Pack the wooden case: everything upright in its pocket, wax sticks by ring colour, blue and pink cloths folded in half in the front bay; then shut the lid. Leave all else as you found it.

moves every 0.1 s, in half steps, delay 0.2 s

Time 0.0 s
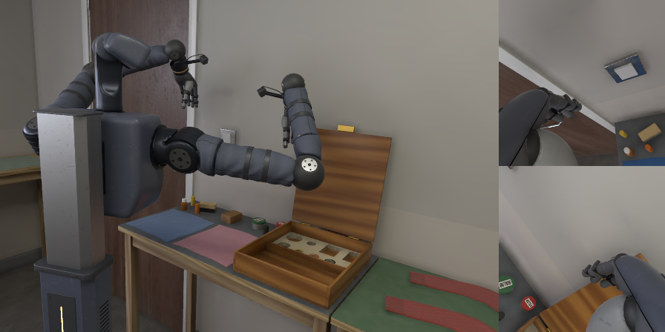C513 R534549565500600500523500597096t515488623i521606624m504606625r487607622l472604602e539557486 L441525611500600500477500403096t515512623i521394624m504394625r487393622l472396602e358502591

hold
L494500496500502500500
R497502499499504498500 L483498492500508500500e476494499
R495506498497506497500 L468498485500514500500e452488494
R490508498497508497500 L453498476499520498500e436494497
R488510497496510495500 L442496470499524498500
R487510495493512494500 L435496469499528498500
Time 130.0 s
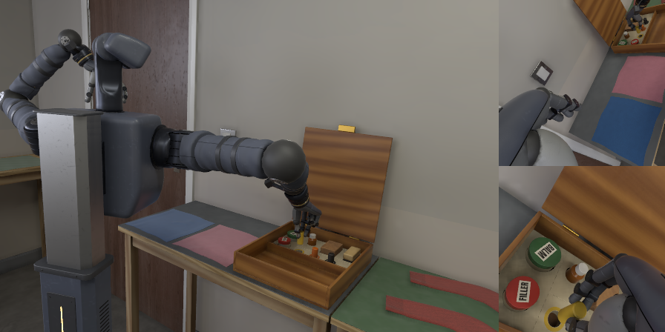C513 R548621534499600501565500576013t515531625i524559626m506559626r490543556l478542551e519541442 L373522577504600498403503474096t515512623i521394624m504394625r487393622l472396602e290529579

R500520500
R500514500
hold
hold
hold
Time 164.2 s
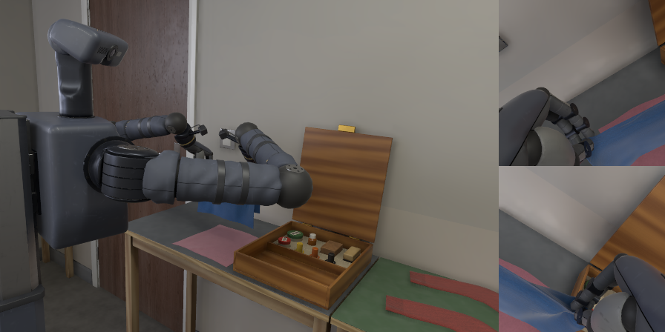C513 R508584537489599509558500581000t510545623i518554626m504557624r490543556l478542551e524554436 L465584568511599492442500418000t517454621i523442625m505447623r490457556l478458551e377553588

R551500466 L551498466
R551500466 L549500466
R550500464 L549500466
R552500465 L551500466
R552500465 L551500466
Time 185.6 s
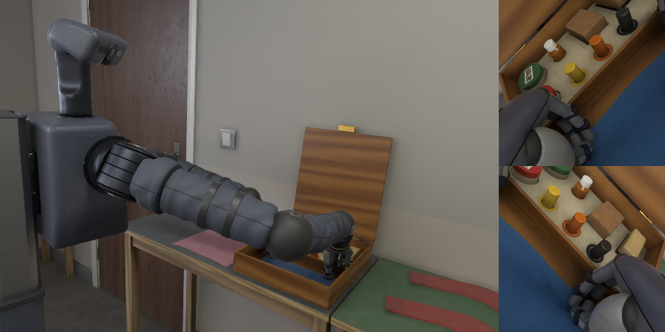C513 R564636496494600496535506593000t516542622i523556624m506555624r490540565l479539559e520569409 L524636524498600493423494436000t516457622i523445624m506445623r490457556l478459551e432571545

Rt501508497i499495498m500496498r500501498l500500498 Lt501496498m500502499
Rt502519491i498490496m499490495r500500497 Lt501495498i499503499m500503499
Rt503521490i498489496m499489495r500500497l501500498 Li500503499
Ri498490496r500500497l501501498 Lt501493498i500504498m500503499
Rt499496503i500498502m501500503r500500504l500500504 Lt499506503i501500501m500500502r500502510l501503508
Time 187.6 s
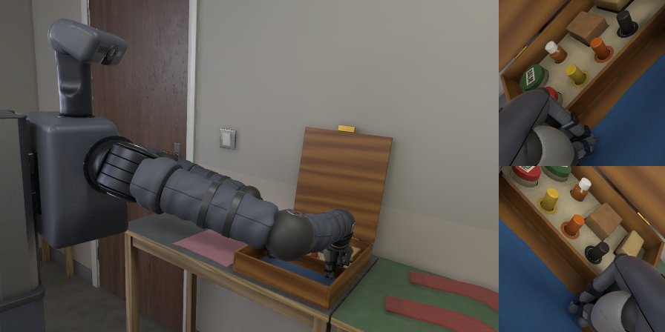C513 R564634496494600496535506593000t512553621i520549625m505539619r491541558l479540553e520568408 L524634524498600493423494436000t515455624i522450626m505455624r490459561l479460555e432570545

R500484500t501494501i502500500m500509506r499501499l500501499 L498482501r500499497l500499498
R498484501t499490502i500504501m500510506r500500502l500500502 L500484500t500501500i501500500m501495501r500499500l500499501
R498484501t498492501r500500505l501499504 L500484500r500500503l500500503
R500484500t498493501i501501500m499509505r500499505l501498505 L500484500r500501505l501501505
R500488500t497495501l500499503 L500488500t499492497i497505498m500501499r500500502l501501502
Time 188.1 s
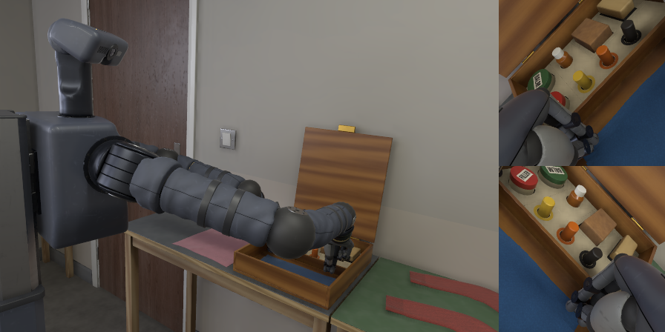C513 R564629496494600496535506593000t515552620i525549625m505540620r490541559l479541554e520566407 L524630525498600493423494436000t516456624i525449626m506453624r490459560l478460554e432568547

Rt497495501r500500501l500500501 Lt499494498i498505498m500501499r500500497l501499498
Rt497494501i501502501m498509506r500501499l500500499 Lt499499500i499503499m500498501r500500497l500500498
Ri502502501 L500500500t500499499r500500499l500500499
Rt496494501 Lt500499499i499503499m499498501r500500502l500500501
Rr500500499 Lt500500499i499503499l500500502
Lt500499499r500500502
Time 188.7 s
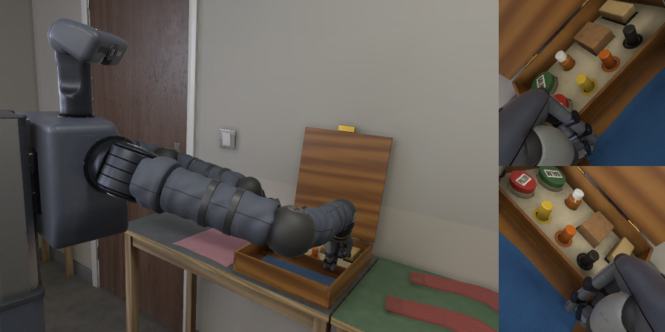C513 R564628496494600496535506593000t515551619i526548625m505539620r490541561l478540556e520566407 L524628525498600493423494436000t517455624i525448626m506452624r490459560l479460555e432567547

Rt496494501i501503501 Lt500498499
Ri502502501m497509506 Lr500500499l501500499
R500502500t495492501i502503501m497510506r500500501
R500504500502500499500t495489503i502505501m497512506r500500502l501500502 Lr500499499
R498508501t495484503i501508502m499512503l501499503
R499508498503500497500t496487503i500507502m500508502r500500502
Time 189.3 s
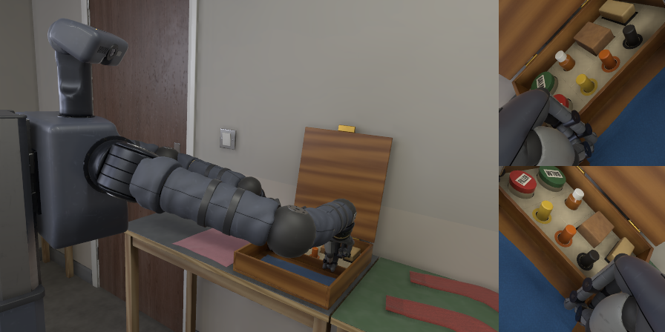C513 R564628496494600496535506593000t515549618i528551626m503545624r490541561l478540555e520566407 L524628525498600493423494436000t516456623i524448626m505452624r490459561l479460555e432567547

R499508498t499489502i500507501m501509501r500500502l500500502
R500508500501500497500t501497501i499505500m501505500r500500502
R498510501502500499500t502495501i499509500m502506499r500500502l500500501 Lr500500499
R498510501504500498500t502499501i498504500m502502499l500500501
R500508500t502496501i498504499m501504499r500499501
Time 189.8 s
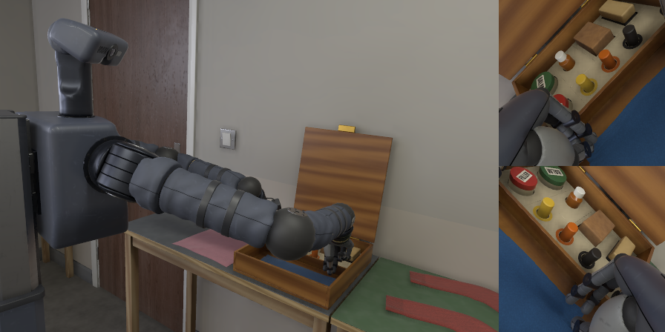C513 R564631496496600498535503594011t511533622i527559627m503559627r490541565l479539559e519567406 L524628525498600493423494436000t516456623i524448626m505452624r490459561l479460555e432567547

R500506500501500497500i498500499m501503500
R499506498t501498501 Lt499499499i500502499
R499508498i499500499m501501500
R500508500
R498508501
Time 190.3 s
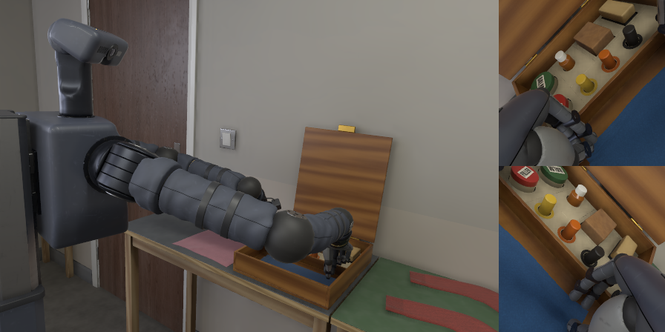C513 R564633495497600500535501594020t514529624i525564626m505563626r490540566l479539560e519568406 L524628525498600493423494436000t516456623i525448626m505452624r491459560l479460555e432567547

R498508501t501501501m501500500
R500508500
R500508500t501501500
R500506500
R500504500
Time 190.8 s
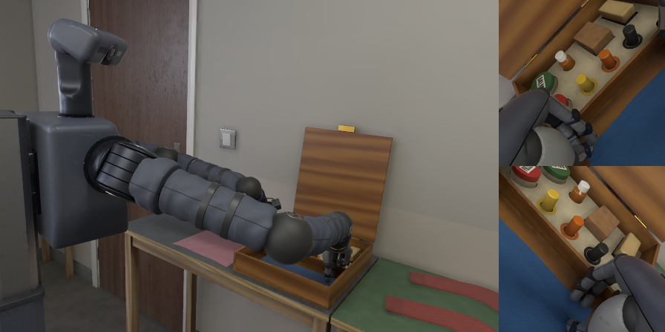C513 R564635495497600500535501594019t514530625i524564625m506564626r490540566l479539560e519569406 L524628525498600493423494436000t516456623i525448626m505452624r491459560l479460555e432567547

hold
hold
R498504501504500498500t501501500
R498504501505500496500t501503500i500498500m500498500
Rt501508498i499496499m500496498r500500499l500500499
R499504498502500499500t502516495i498491497m499492496r500500497l501500497
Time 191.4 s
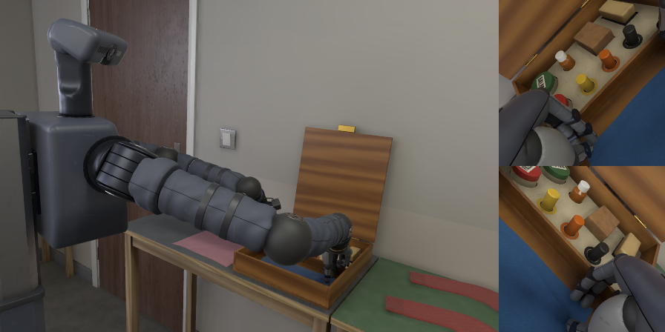C513 R564635496499600502535499594018t515530624i524563625m507563626r490540566l479539560e519569405 L524628525498600493423494436000t516456623i525448626m505452624r491459560l479460555e432567547

Rt502520493i498490497m499491496 Lt500499499
Rt501513496i499494498r500500497l501501497
Rt499490504i501505502m500505503r500500502l500500502
Rt499489505i501504502m501505504r500500503
Rt500493502i501502501m501503502
